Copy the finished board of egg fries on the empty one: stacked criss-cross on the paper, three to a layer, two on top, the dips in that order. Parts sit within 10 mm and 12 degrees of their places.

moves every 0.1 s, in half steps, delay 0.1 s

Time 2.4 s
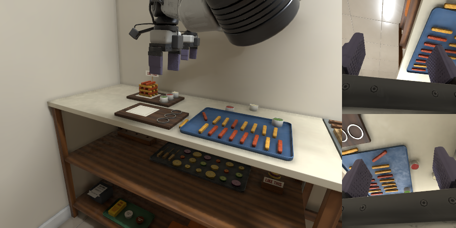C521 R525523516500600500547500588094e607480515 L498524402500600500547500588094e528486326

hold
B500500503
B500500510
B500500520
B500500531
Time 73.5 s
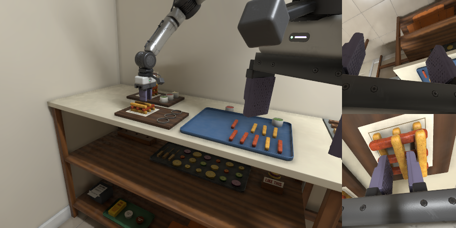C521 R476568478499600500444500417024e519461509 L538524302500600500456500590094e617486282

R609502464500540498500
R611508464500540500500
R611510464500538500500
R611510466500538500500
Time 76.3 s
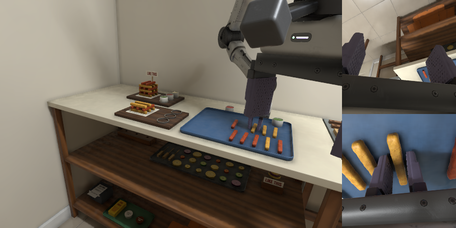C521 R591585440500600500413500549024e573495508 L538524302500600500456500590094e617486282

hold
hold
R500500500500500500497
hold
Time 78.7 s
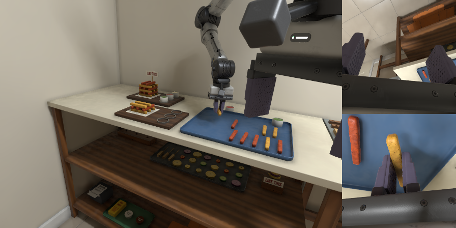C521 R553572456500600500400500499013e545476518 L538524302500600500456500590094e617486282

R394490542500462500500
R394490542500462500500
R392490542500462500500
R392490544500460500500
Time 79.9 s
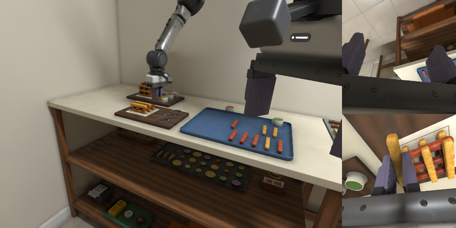C521 R484568483500600500435500424013e523457516 L538524302500600500456500590094e617486282

R446504522500462500500
R473502511500476500500
R490500505
hold
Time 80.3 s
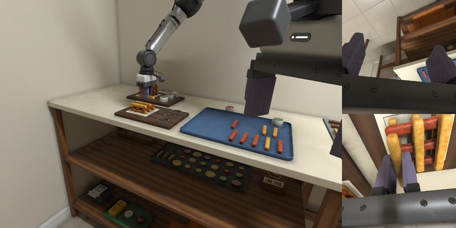C521 R474568487500600500452500412013e520459512 L538524302500600500456500590094e617486282

hold
R502520498
R504540500
R504538498
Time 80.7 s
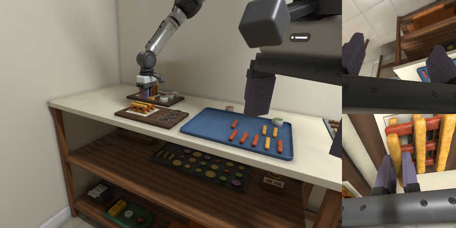C521 R474571487500600500452500412013e520460511 L538524302500600500456500590094e617486282

R500520500500500500511
R498506502
Re494498497
hold
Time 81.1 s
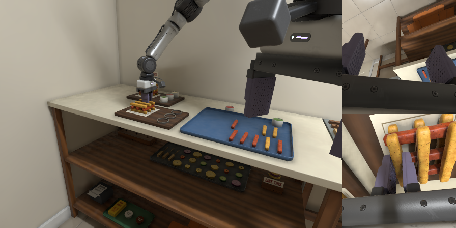C521 R474575487500600500452500412018e520465508 L538524302500600500456500590094e617486282

R498500498
hold
hold
hold
R502480500
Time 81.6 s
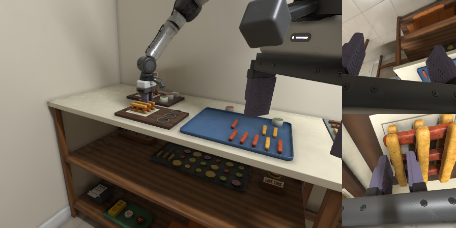C521 R474575487500600500452500412024e520464508 L538524302500600500456500590094e617486282

R508462497500504500500
R533458490500518500500
R566470477500530500500
R587488468500536500500
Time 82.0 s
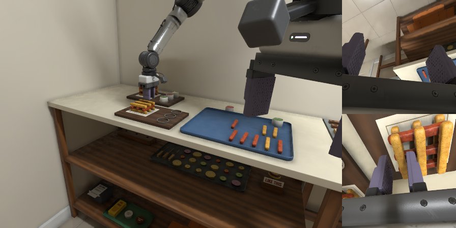C521 R479568485500600500445500417024e520459512 L538524302500600500456500590094e617486282

R591502466500538500500
R589510466500540500500
R589510466500540498500
R591510466500538498500
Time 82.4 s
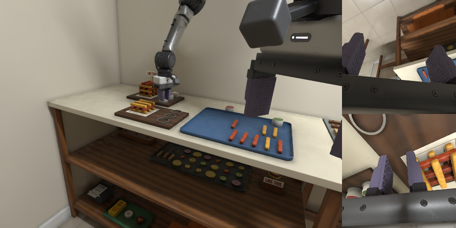C521 R498568478500600500424500435024e525456518 L538524302500600500456500590094e617486282

R591508466500538500500
R591510466500540500500
R589510466500540500500
R589510466498538500500
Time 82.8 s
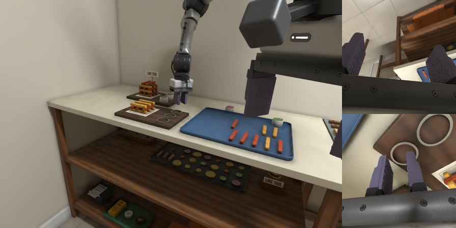C521 R517570471500600500409500459024e530459520 L538524302500600500456500590094e617486282

R591508466500538500500
R591508466500538500500
R589510466500538500500
R589510468500538498500
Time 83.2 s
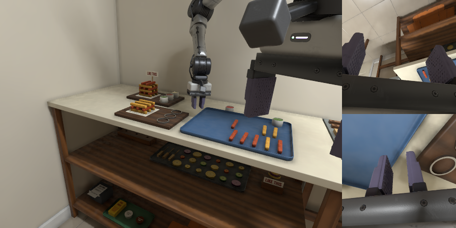C521 R536572464499600500401499486024e536466521 L538524302500600500456500590094e617486282

R591508466500538498500
R591508466500538500500
R589510466500538500500e545542489
R589510466500538500500e549542487
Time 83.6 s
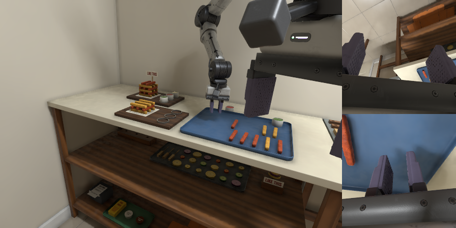C521 R556574457500600500401500514024e545474519 L538524302500600500456500590094e617486282

R585508467500538500500e555542488
R572506474500538500500e553534490
R550506482500536500500e544524493
R525502491500522500500e524512497
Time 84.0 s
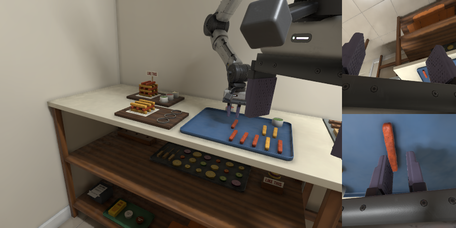C521 R572576451500600500409500541024e556483517 L538524302500600500456500590094e617486282

R510502497500508500500
R500500500
hold
R498504500
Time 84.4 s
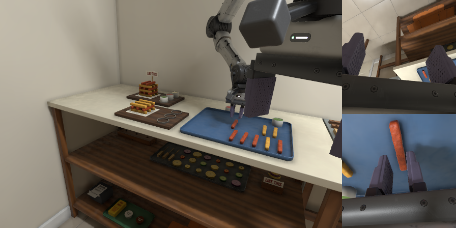C521 R574576450500600500412500547024e559485517 L538524302500600500456500590094e617486282

R498530500
R500556498500500500497
R500548498
R500524500
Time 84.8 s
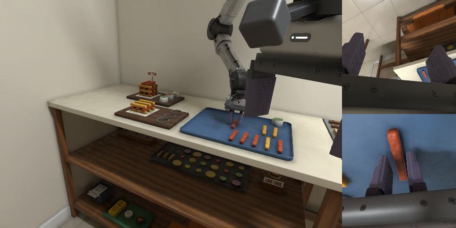C521 R574584450500600500412500547024e560487514 L538524302500600500456500590094e617486282

R498508502
hold
hold
R500500500500500500497
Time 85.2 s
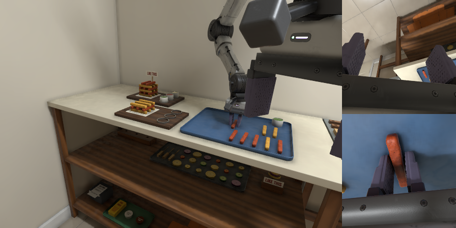C521 R574585450500600500412500547021e561489513 L538524302500600500456500590094e617486282

hold
R500500500500500500497
hold
R502500500500498500497
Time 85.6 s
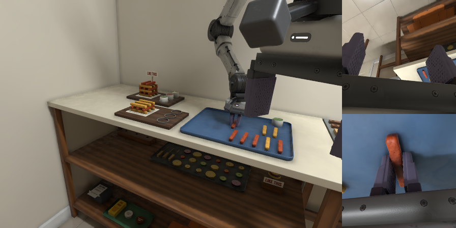C521 R574585450500600500412500547015e561489513 L538524302500600500456500590094e617486282

hold
R500500500
hold
R500500500500502500497
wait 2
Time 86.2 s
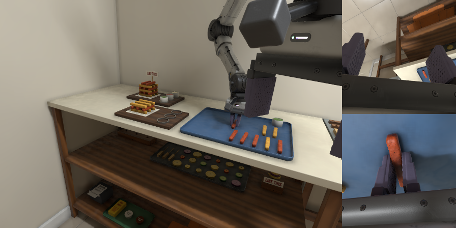C521 R574585450500600500411500546013e561489513 L538524302500600500456500590094e617486282

R500480500
R494460501
R465452512
R436454521
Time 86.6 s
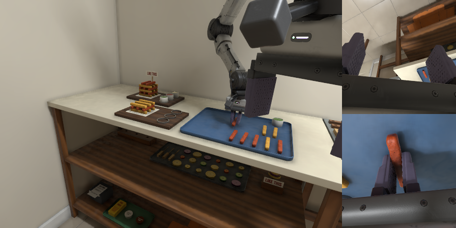C521 R574581450500600500412500547013e560487515 L538524302500600500456500590094e617486282

R410466528
R401480529
R397488531
R397488531
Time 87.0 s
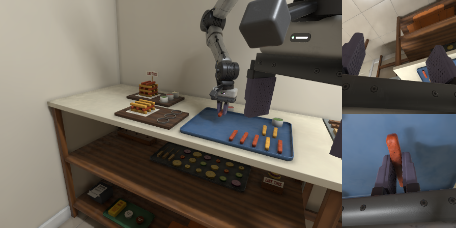C521 R557574455500600500412500547013e551478520 L538524302500600500456500590094e617486282

R397488531
R397488531
R397488531
R399488533e462466500
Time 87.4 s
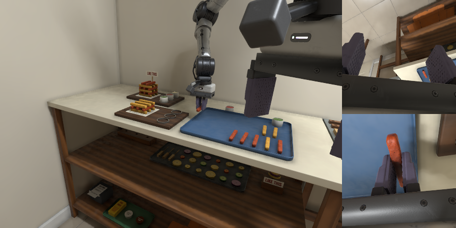C521 R535571462500600500412500547013e542470521 L538524302500600500456500590094e617486282

R399488531
R397488531
R399490531
R397490533
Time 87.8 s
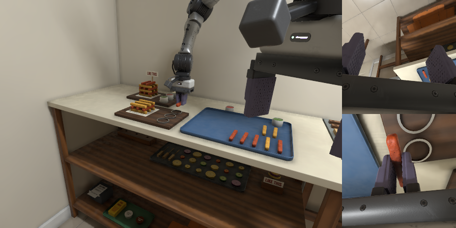C521 R513569469500600500412500547013e534464521 L538524302500600500456500590094e617486282

R397490533
R397490531
R399492531
R397492531
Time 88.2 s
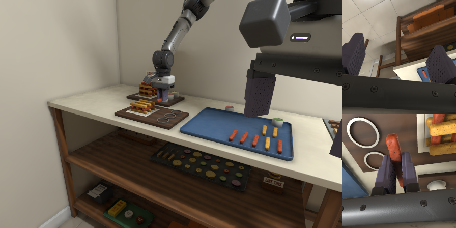C521 R491567476500600500412500547013e529462518 L538524302500600500456500590094e617486282

R401492529
R406492528
R426496522
R447496516500502500500
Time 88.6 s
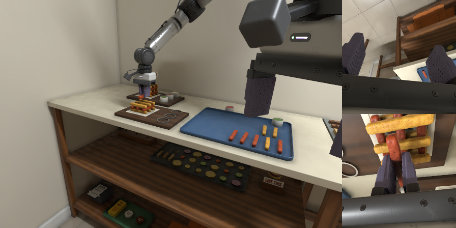C521 R470565482500600500412500547013e524465511 L538524302500600500456500590094e617486282

R473498509
hold
hold
hold
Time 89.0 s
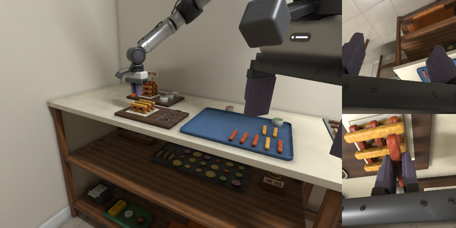C521 R463565484501600500412501548013e521467507 L538524302500600500456500590094e617486282

R500522500
R500540498
R502538496
R500520498500500502511
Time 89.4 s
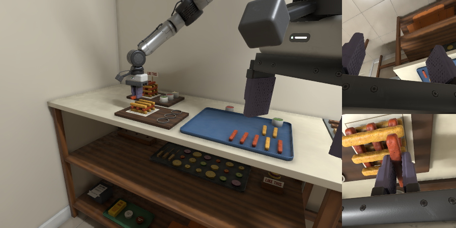C521 R463569484500600500412500548013e521470505 L538524302500600500456500590094e617486282

R498508502
R500502500500500500500
hold
hold
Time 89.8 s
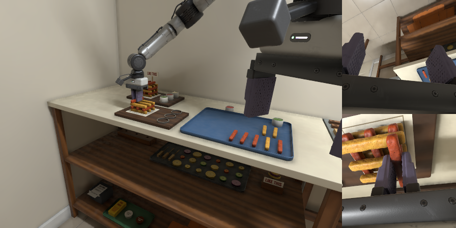C521 R463572484500600500412500548014e521472503 L538524302500600500456500590094e617486282

hold
hold
hold
R500480500
R508462497
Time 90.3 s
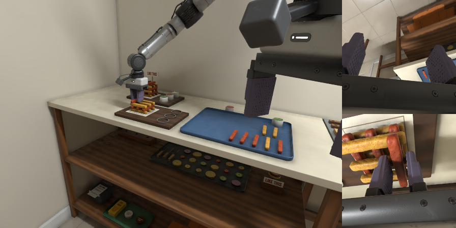C521 R463571484500600500412500548024e521472503 L538524302500600500456500590094e617486282

R532458482
R564468461
R587486448e516472538
R593500446
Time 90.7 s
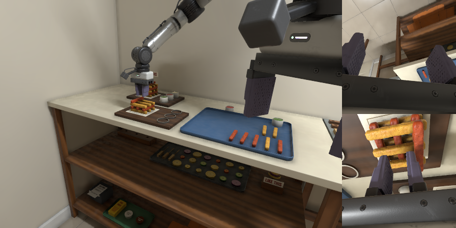C521 R472563478500600500412500548024e524465511 L538524302500600500456500590094e617486282

R594506444
R594510442
R594512442
R592512442500502500500
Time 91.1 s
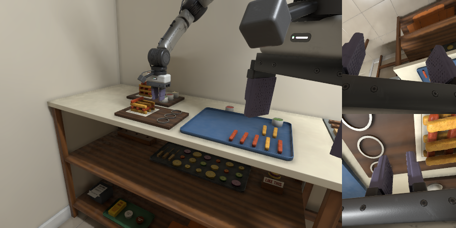C521 R492565466500600500412500548024e527464515 L538524302500600500456500590094e617486282

R592512442
R592514444
R592516444
R592516444
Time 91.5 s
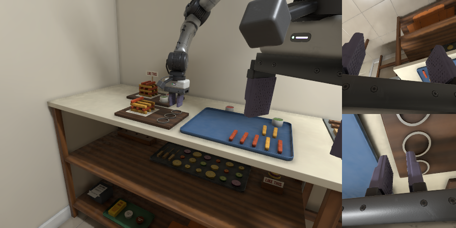C521 R512567454499600500413499548024e531469515 L538524302500600500456500590094e617486282

R592514444
R592514444
R592514444
R592514444e527548469
